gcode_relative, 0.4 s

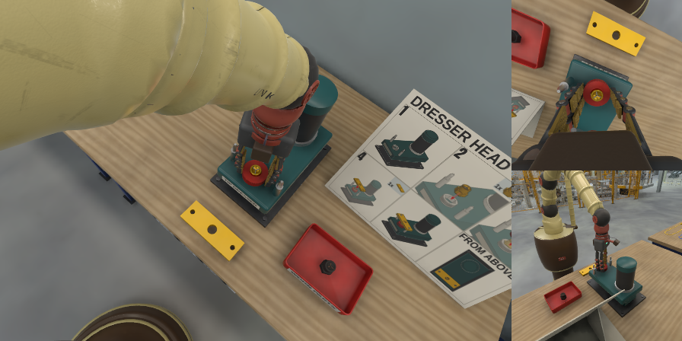R 640 174 979, 0 1 -100, -62 79 0, 53. Camera 424 10 1514, 36 27 -89, 79 -60 13

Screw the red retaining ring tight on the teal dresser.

G91 G1 X-0.6 Y0.1 Z-0.5 A0.0 B0.0 C-0.9 S68.4
